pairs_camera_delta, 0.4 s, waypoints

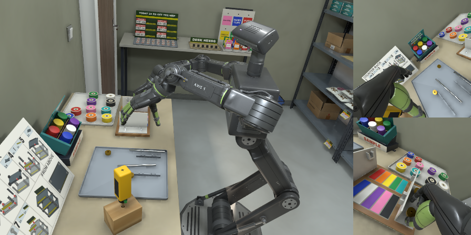R -207 -66 1597, -6 96 26, -99 -3 -11, 26, tips 9 16 125, 15 69 126, 6 43 74, -10 40 66, -21 39 60. L -125 13 1001, -10 86 50, 99 12 -1, 96, tips 15 12 123, 21 -106 124, 4 -106 125, -13 -107 122, -28 -104 102. Base. Camera 1652, 9 -86 -50

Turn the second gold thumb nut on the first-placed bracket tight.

R: position x=+27 y=-2 z=+7 rotation rx=-0.1 ry=+0.0 rz=+0.3 grip=-10 thumb thumb_x=+6 thumb_y=+9 thumb_z=+0 index index_x=+0 index_y=-1 index_z=+0 middle middle_x=+0 middle_y=+0 middle_z=+0 ring ring_x=+0 ring_y=+0 ring_z=+0 little little_x=+1 little_y=+0 little_z=-1 | L: position x=-1 y=+2 z=-1 rotation rx=+0.1 ry=+0.1 rz=-0.1 | base forward=+0 left=+0 turn_left=+0.1
